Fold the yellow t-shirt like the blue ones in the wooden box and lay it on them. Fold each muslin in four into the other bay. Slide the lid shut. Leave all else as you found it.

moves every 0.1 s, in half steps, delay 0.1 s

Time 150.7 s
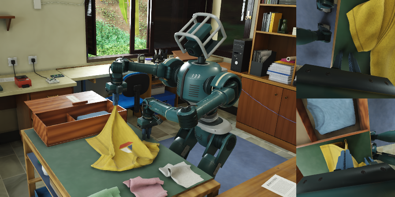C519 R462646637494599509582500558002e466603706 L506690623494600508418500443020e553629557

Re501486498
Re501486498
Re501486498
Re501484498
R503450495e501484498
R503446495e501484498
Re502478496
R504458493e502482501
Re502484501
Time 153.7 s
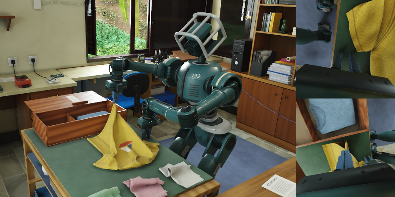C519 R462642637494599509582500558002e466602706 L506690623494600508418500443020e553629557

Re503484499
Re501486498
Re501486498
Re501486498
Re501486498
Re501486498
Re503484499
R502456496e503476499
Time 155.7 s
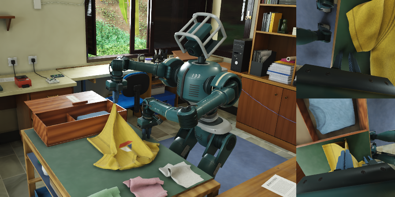C519 R462643637494599509582500558002e466601706 L506690623494600508418500443020e553629557

R501496494e500496496
R502508496503502504500e499504497
R501518498503502504500e499506497
R499526497503500504500e499508497
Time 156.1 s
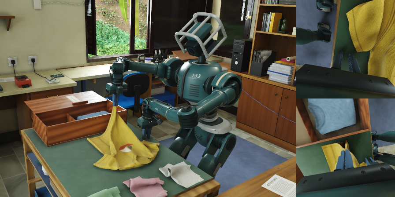C519 R462647637492599510582501557002e466602706 L506689623494599508418499443020e553629557

R499532497504500502500e498516499
R500538500504500502500e498520495
R498542499504500502500e499514497
R500542500504500502500e499514497
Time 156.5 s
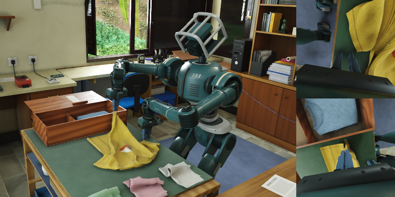C519 R462656636490599512582502557002e466606704 L506689623493599508418499443020e553629557

R497536501e499516497
R498528499502500501500e499512497
R497534501e500508496 L511532505
R498538504e500504500
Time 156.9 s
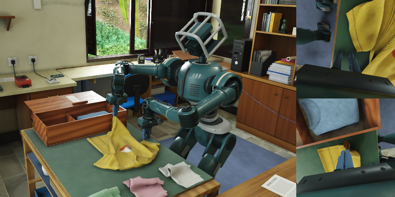C519 R462663636489598513582502557002e465608704 L506689623493599508418499443020e553629557

hold
hold
R498500499
hold
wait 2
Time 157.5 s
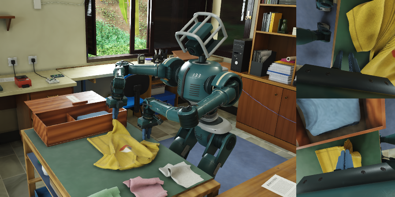C519 R462666636489598513582502557002e465609704 L506689623493599508418499443020e553629557

R498506499503500499500
R497514501
R496522500504500502500
R494528499504500502500
R492532498505500503500
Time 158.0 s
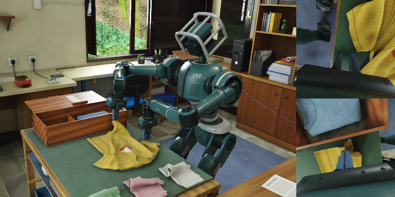C519 R461669636488598515582501557002e465611702 L506689623493599508418499443020e553629557

R489534499505498503500
R490536497504498502500
R488534496504500502500
R487534495504500502500
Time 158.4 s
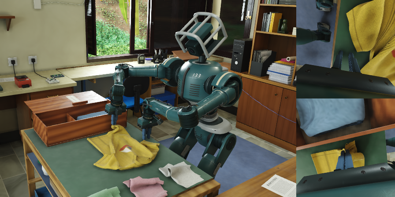C519 R460677636487597519581500558002e465614700 L506689623493599508418499443020e553629557

R487534495
R485532495502500501500
R485532495502500501500
R483530494502500501500
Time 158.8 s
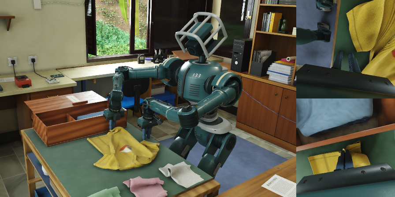C519 R457683635486597520582500558002e466616698 L506689623493599508418499443020e553629557

R484526492
R488520494e500502487
R490514497
R492508498
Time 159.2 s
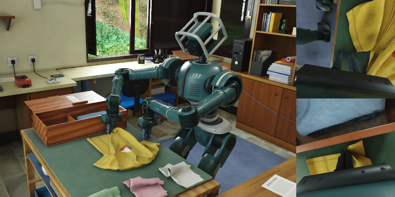C519 R454688634486597521582499558002e466618695 L506689623493599508418499443020e553629557

R496508500
hold
hold
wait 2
R498502499
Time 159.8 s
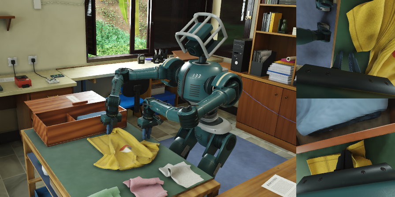C519 R454688633486597521582499558002e466618694 L506689623493599508418499443020e553629557

hold
hold
hold
R498502499
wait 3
R498502499500500500528
hold
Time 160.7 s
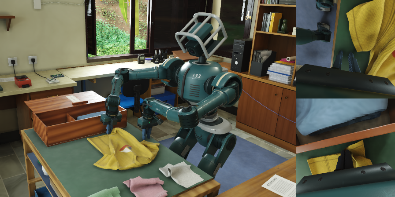C519 R454688633486597521582499558003e466618694 L506689623493599508418499443020e553629557

hold
hold
hold
R499502502
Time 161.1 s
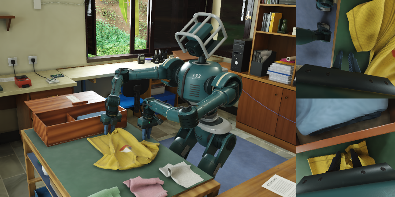C519 R454688633486597521582499558030e466618694 L506689623493599508418499443020e553629557

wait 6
R498504499
hold
hold
hold
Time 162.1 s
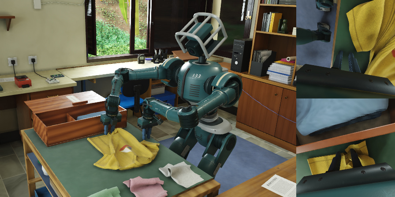C519 R453688633486597521582499558030e466618694 L506689623493599508418499443020e553629557

R500500500 L511530505501500498504
R500488500 L511520505
R501472498 L514506507502500496507
R502448496497500501500 L514484507
